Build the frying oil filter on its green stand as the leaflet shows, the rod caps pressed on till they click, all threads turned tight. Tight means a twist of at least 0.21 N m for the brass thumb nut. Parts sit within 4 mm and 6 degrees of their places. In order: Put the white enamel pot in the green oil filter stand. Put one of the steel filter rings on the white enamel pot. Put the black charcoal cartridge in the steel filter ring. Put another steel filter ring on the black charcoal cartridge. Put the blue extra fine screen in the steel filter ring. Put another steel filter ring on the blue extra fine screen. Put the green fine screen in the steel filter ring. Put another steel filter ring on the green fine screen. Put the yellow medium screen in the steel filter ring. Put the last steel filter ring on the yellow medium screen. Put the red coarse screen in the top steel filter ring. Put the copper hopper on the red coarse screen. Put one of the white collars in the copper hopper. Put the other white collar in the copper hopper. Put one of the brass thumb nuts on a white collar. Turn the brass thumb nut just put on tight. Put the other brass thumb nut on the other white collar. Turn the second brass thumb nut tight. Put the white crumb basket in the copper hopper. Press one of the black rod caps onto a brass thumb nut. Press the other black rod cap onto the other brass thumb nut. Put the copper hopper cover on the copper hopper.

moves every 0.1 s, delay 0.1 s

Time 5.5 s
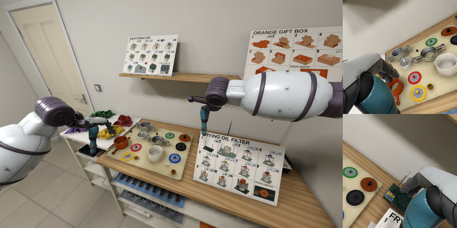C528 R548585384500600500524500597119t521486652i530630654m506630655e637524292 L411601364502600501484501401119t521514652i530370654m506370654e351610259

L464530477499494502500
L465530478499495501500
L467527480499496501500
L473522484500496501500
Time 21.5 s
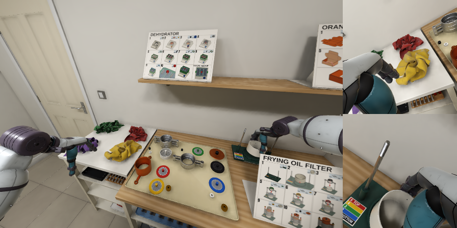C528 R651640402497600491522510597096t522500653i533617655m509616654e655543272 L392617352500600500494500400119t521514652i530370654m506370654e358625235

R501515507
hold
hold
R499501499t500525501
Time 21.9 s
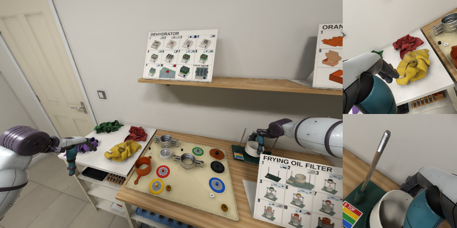C528 R652645405498600492522508597096t522500653i533617655m509616654e651547278 L392617352500600501494501400119t521514652i530370654m506370654e358625236

hold
hold
hold
R500503500499500500500
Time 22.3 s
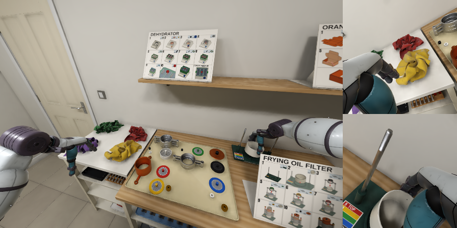C528 R652645405498600492522508597096t522500653i533617655m509616654e652547278 L392617352500600500494500400119t521514652i530370654m506370654e358625235

R500508500498500500500
R500511500497500500500
R500510501496500501500
R501506502496500501500
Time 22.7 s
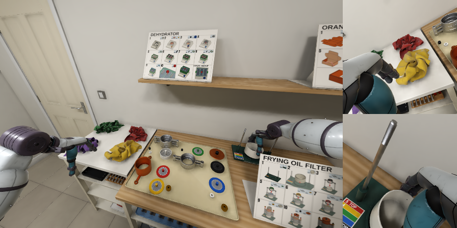C528 R652649405498599488522512597096t522500654i533617655m509616654e650549280 L392617352500600500494500400119t521514652i530370654m506370654e358625235

R500503501496500501500
R500501501
R500502500499500500500
R500504500
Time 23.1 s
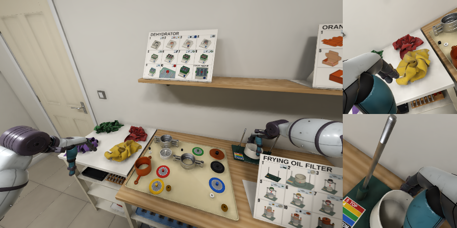C528 R652650405497599484522516596096t522500654i533617655m509616654e648550282 L392617352500600500494500400119t521514652i530370654m506370654e358625235

R501503502
R501502504
R501501504
R500501503
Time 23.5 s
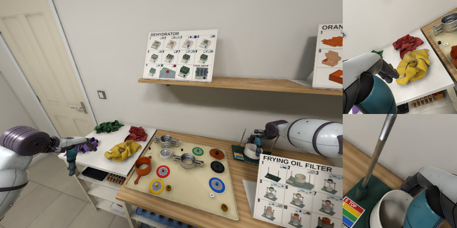C528 R652651407497599484522516596096t522500653i533616655m509616654e647552284 L392617352500600500494500400119t521514652i530370654m506370654e358625235

R500502502502500500500
R500502501504500499500
R500503499505500499500
R500503498505500499500e506495493
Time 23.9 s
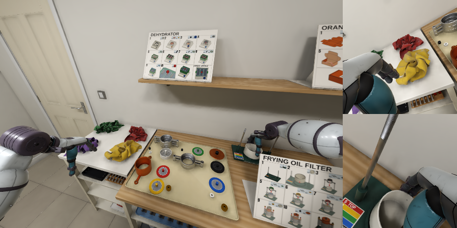C528 R652651407498599487522513597096t522499653i533615655m509615654e648552283 L392617352500600500494500400119t521514652i530370654m506370654e359625236

R500503498504500499500
R499502498
R499501498
R499501499500500500500
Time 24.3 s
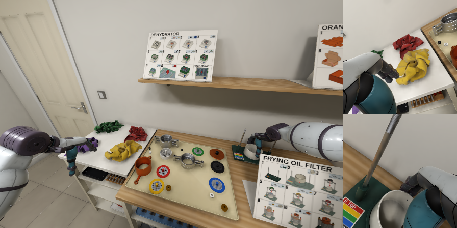C528 R652652406499600492522508597096t522499653i533616655m509615654e650550280 L392617352500600500494500400119t521514652i530370654m506370654e358625236

R500501499
hold
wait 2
R499501497
R498501494
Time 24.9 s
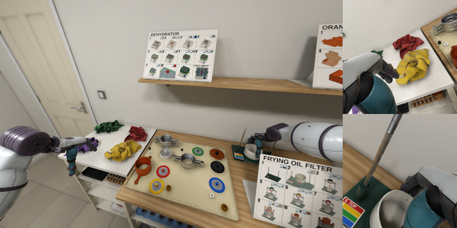C528 R652652405499600492522508597096t522499653i533616655m509615654e650550280 L392617352500600500494500400119t521514652i530370654m506370654e358625235

R498501492
R498501492
R498501493
Rt500522500i499484501m500483499
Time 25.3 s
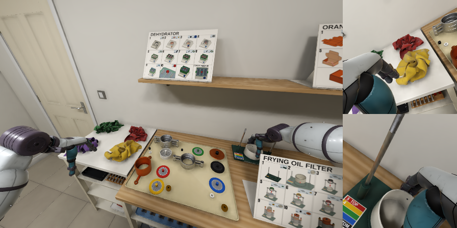C528 R651652403499600493523507597096t522502654i534619655m509618654e652549277 L392617352500600500494500400119t521514652i530370654m506370654e358625235

R499502495
hold
hold
R500502498
R500502501
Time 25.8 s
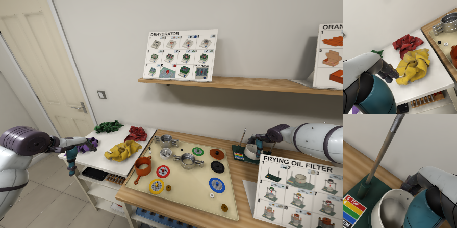C528 R652651403499600493523507597096t522503654i534619654m509619654e652549277 L392617351500600500494500400119t521514652i530370654m506370654e358625235

R501502504
R502502505
R501501504
hold
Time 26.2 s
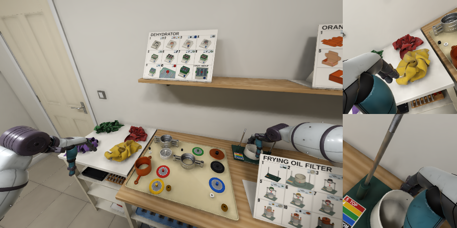C528 R652652405499600492523508597096t521500653i533616655m509616654e651550279 L392617352500600500494500400119t521514652i530370654m506370654e358625236

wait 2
R501500500
Rt501519501i500490501m500489500
Rt500506500i500497500m500496500
Rt500499500i500501500m500501500
hold
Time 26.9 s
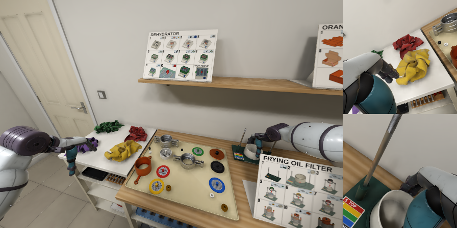C528 R652652405499600492522508597098t521498653i534617655m509616654e650550279 L392617352500600500494500400119t521514652i530370654m506370654e358625235

Ri500501500m500501500
Rt500500501i500501500m500501500
Rt500498500i500503500m500503500
Rt500494500i499506500m500508500
Rt500492499i499505501m500509500
Rt500495499m500506500
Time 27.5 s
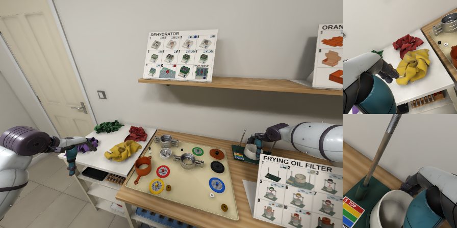C528 R652652405499600492522508597111t521492653i533623655m509623654e650550279 L392617352500600500494501400119t521514652i530370654m506370654e358625235

Rt500499500i500502500
hold
hold
hold
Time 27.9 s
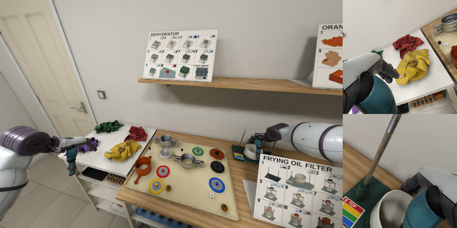C528 R652652405499600492522508597117t521489653i533626655m509627654e650550279 L392617352500600500494500400119t521514652i530370654m506370654e358625235

R500488500
R498475498e504484494
R491464490501499500500e510474484
R482465477m500499500e515473475
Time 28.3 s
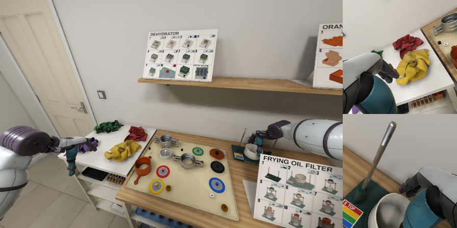C528 R652645405499600492523508597117t521490653i533627655m509627654e651548278 L392617352500600501494501400119t521514652i530370654m506370654e358625235

R473474464501498500500e519477466
R466481458501497500500e520482462
R458489460501496500500e516487468
R453493466501496501500e511491477
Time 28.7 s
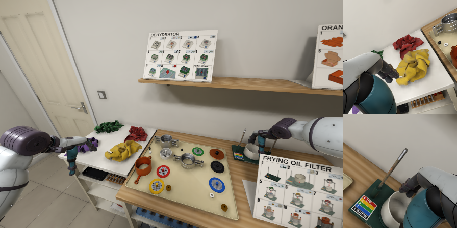C528 R641635391500600495519505598116t521490653i533627655m509626654e658538266 L392617352500600501494501400119t521514652i530370654m506370654e359625236

R447493477501496501500e505493489
R443493486501497501500e499495500
R439497494501497500500e494498512
R440495501502497500500e490497519
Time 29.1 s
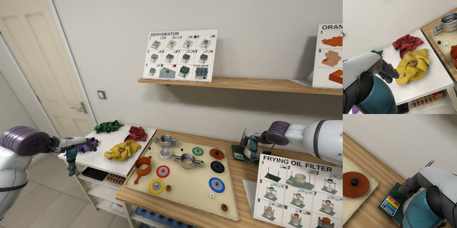C528 R619633382500600497515503599116t521490653i533627655m509626654e661535260 L392617352500600500494500400119t521514652i530370654m506370654e358625235

R440499503501497500500e487498525
R440500504501497500500e485499528
R440500505501497500500e483500529
R440502504502496501500e482502529
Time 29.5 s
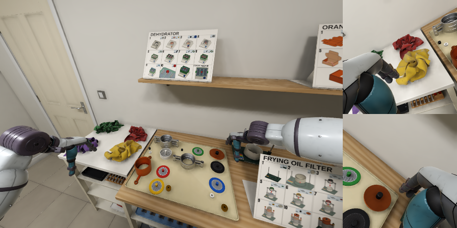C528 R595632383500600500511500599116t521490653i533627655m509626654e656534269 L392617351500600500494500400119t521514652i530370654m506370654e358625235

R441502504502496501500e480503530
R441503503502496500500e478505531
R440504504502497500500e476506532
R440503504502497500500e474506532
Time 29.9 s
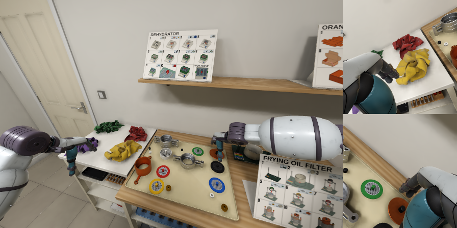C528 R571633385500600502506498600116t521490653i533627655m509626654e648535281 L392617352500600500494500400119t521514652i530370654m506370654e358625236

R440506503502496500500e472507533
R441506503503496500500e471508532
R443507503503496500500e470509531
R446508503502497500500e469511529
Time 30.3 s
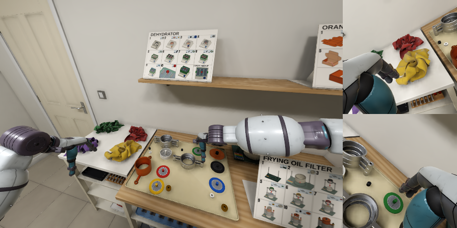C528 R548635386500600506501494600116t521490653i533627655m509626654e637538294 L392617352500600500494500400119t521514652i530370654m506370654e358625235

R456511502e473512524
R469511502e480510517
R485509501
hold
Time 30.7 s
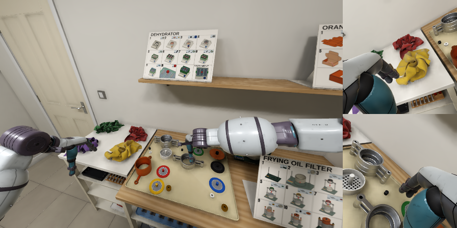C528 R532639387500600506499494600116t521490653i533627655m509626654e626542304 L392617352500600500494500400119t521514652i530370654m506370654e359625235

hold
hold
hold
R500511500
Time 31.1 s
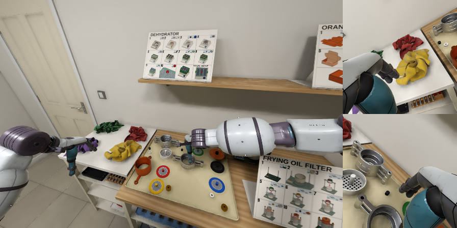C528 R531639387500600507499493600116t521490653i533627655m509626654e625543305 L392617352500600500494501400119t521514652i530370654m506370654e358625236

R500521500
R500531500e497519503
R501531501e497518503
R501527500e497516502
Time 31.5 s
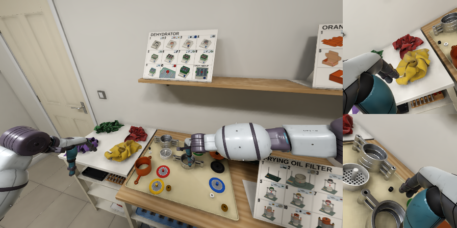C528 R531648387500600507499493600116t521490653i533627655m509626654e624548305 L392617352500600500494500400119t521514652i530370654m506370654e358625235

R501520499e499514500
R500512500e499509500
R500512500e499508500
R500509500e499506501
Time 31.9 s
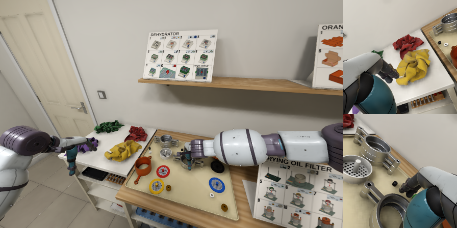C528 R532656387500600507499493600116t521490653i533627655m509626654e623554306 L392617352500600500494500400119t521514652i530370654m506370654e358625236

Re500502500
hold
hold
Rt500502500m500498500
Rt500505500i500497500m500494500
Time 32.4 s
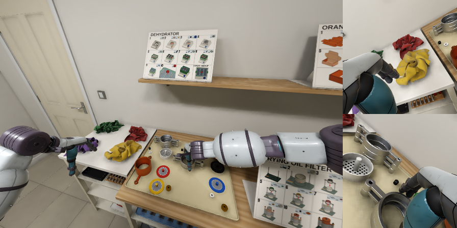C528 R532657387500600507499493600116t521490653i533627655m509626654e623554306 L392617352500600500494500400119t521514652i530370654m506370654e358625235

Rt500505500
Rt500505500i501497499m500494500
Rt500505500i501497499m500499500
Rt500505500i500496500
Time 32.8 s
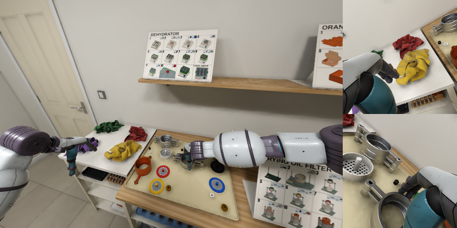C528 R532657387500600507499493600103t521498653i534621654m509620654e623554306 L392617352500600500494500400119t521514652i530370654m506370654e358625235

Rt500505500i500494500
Rt500502500i500494500m500501500
Rt500505501i500497501m500497501
Rt501517501i499494501m500491500
Rt501527501i499489502m500487500
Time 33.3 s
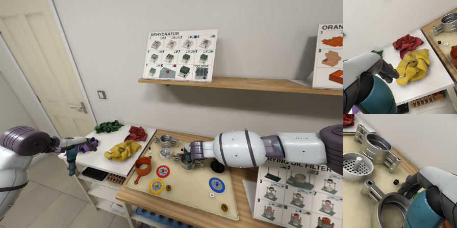C528 R532657387500600507499493600099t521500653i534618655m509619655e623554306 L392617352500600500494500400119t521514652i530370654m506370654e358625235

Rt501528500i499486502m500487500
Rt501528499i499486501m500487499
hold
Ri499486501
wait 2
R504490500
R510479500
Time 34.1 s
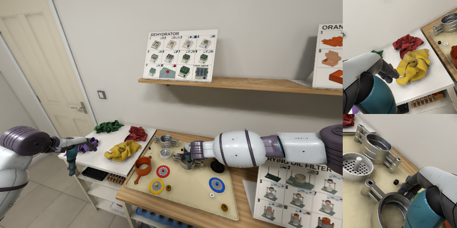C528 R532657387500600507499493600096t521502653i534618655m509618654e623554306 L392617352500600500494500400119t521514652i530370654m506370654e358625235

R525471500e521477485
R540471499e528475477
R550472498e533476471
R554473499501500500500e533478468
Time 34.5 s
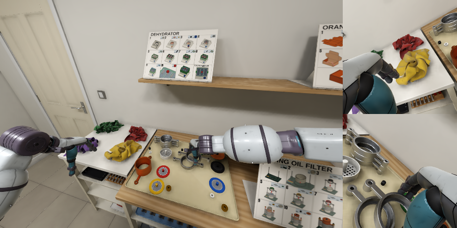C528 R543646387500600507499493600096t521502653i534618655m509618654e630548301 L392617352500600501494501400119t521514652i530370654m506370654e359625235

R554477498e532481467
R554478499500501500500e530483466
R553476500e527483466
R553477500500501500500e525483466
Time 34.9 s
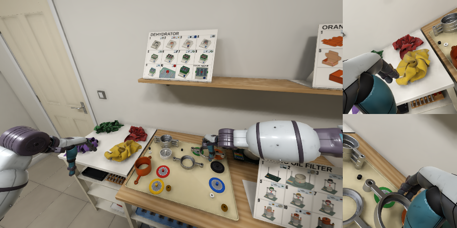C528 R564637387500600508499492600096t521502653i534618655m509618654e643540288 L392617352500600501494501400119t521514652i530370654m506370654e358625235

R554478499e523484467
R554477499e521484467
R554475500500501500500e518484468
R553474500501501500500e516485468
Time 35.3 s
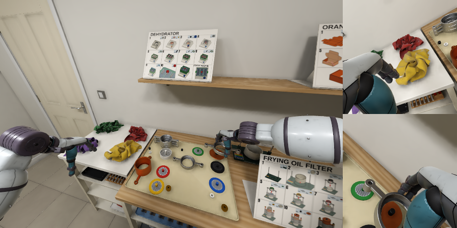C528 R589626387500600508500492600096t521502653i534618655m509618654e654532271 L392617351500600501494501400119t521514652i530370654m506370654e358625235

R552475500e514487470
R552474501e512489473
R552473503e513497473
R552474504500501500500e513505474
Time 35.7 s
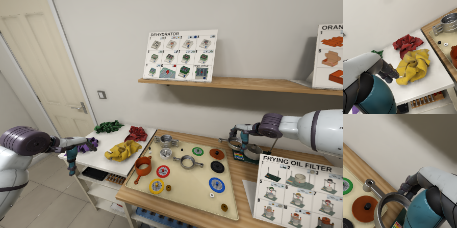C528 R607617387500600509501491600096t521502653i534618655m509618654e659528262 L392617352500600501494501400119t521514652i530370654m506370654e358625235

R553476505e510504479
R553475508e506498484
R553476510501501499500e503495490
R552478511
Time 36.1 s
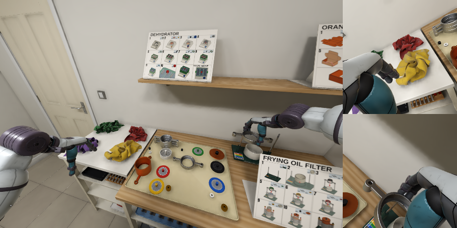C528 R631606390500600510502490600096t521502653i534618655m509618654e663528253 L392617352500600501494501400119t521514652i530370654m506370654e358625236

R551479511
R547482512
R533492517
R518504523e492503520
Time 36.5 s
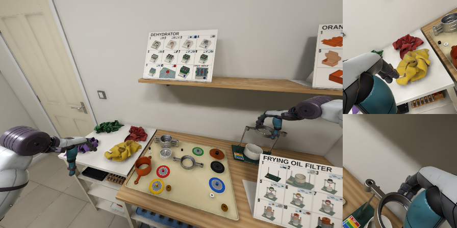C528 R649600396500600510502490599096t521502653i534618655m509618654e663530253 L392617352500600501494501400119t521514652i530370654m506370654e358625236

R507512525e490503524
R505510523e491504522
R503507514e495504513
Re498501505
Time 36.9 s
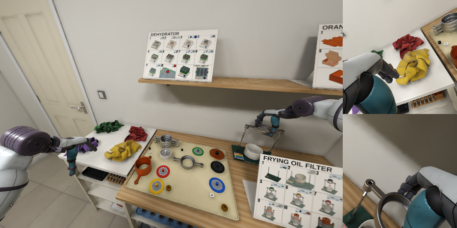C528 R652604404500600509502491600096t521502653i534618655m509618654e661531260 L392618352500600500494500400119t521514652i530370654m506370654e359625235

hold
hold
hold
hold
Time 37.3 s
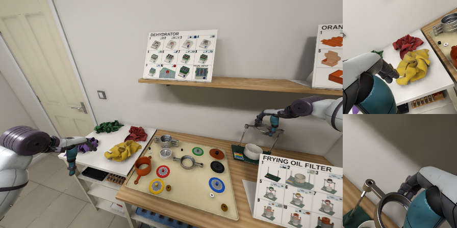C528 R652603404500599510502490599096t521502653i534618655m509618654e660531262 L392617352500600501494501400119t521514652i530370654m506370654e358625236

hold
hold
R500501499
R499502499499500501500
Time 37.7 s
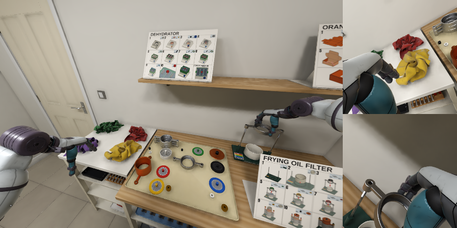C528 R652604404501599510502490599096t521502653i534618655m509618654e660531261 L392617352500600500494500400119t521514652i530370654m506370654e358625235

hold
hold
hold
hold
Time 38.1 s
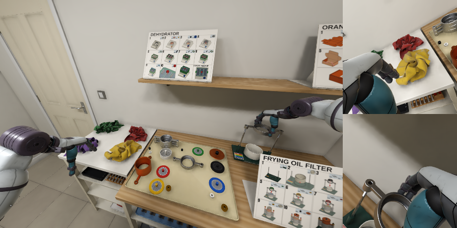C528 R652604404500600509502491600096t521502653i534618655m509618654e660531262 L392617352500600500494500400119t521514652i530370654m506370654e358625235

hold
R501503500499501500500
R501506500
R500508500498500500500
R500506500
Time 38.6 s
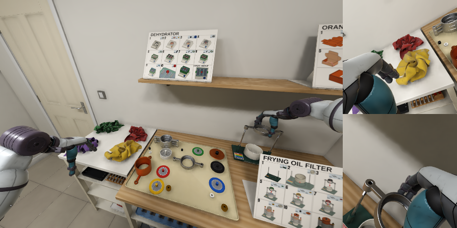C528 R652606404500600508503492600096t521502653i534618655m509618654e659532262 L392617352500600500494500400119t521514652i530370654m506370654e358625235

R500503500t502528500i498486501m500487500
R500501500
hold
hold
R500506500499500500500
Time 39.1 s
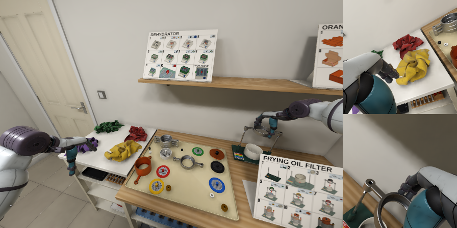C528 R652607404500600507503493600096t522502653i534618655m509618654e659533263 L392617352500600500494500400119t521514652i530370654m506370654e358625235

R500513501498500501500
R500524501
R500531500e498510506
R500537499e498511506
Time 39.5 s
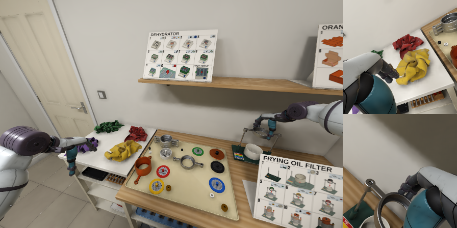C528 R652612404499600505503495600096t522502653i534618655m509618654e659535265 L392617352500600500494500400119t521514652i530370654m506370654e358625235

R500537500e498512506
R500539499
R500538500
R500536500
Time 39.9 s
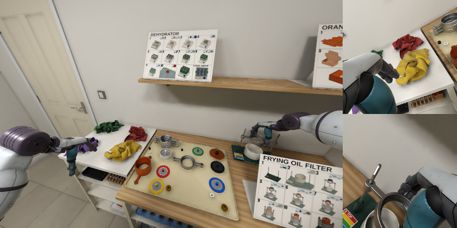C528 R652629404499600505502495600096t521502653i534618655m509618654e658542268 L392617351500600500494500400119t521514652i530370654m506370654e358625235

R500536500e496514507
R499529499
R500519500
R500510499
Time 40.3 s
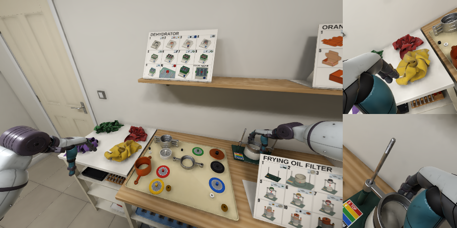C528 R652641404499600505502495600096t521502653i534618655m509618654e656546270 L392617351500600500494500400119t521514652i530370654m506370654e358625235

hold
hold
hold
hold
